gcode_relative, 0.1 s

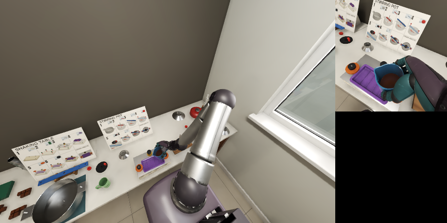R 370 1 186, -9 41 -91, 99 13 -4, 68, tips 16 10 125, 20 94 127, 4 90 125, -13 88 122, -28 91 108. Base. Camera 15 115 989, 63 -32 -71, -46 -89 0

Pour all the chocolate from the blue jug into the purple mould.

G91 G1 X-0.3 Y-0.3 Z1.1 A-4.9 B0.2 C0.1 S52.6
